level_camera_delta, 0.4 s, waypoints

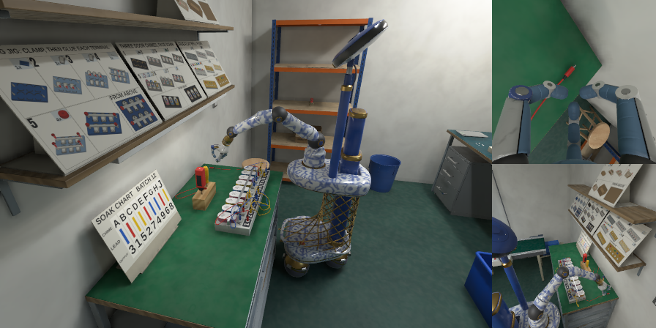R -208 761 1656, -47 86 21, -4 -26 97, 20, tips 0 -18 133, 16 9 133, -16 9 133. Base. Camera 837, 0 43 90, 100 0 0

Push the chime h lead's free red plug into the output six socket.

R490515500501500500501t500500500i499500500m501500500 B500500500
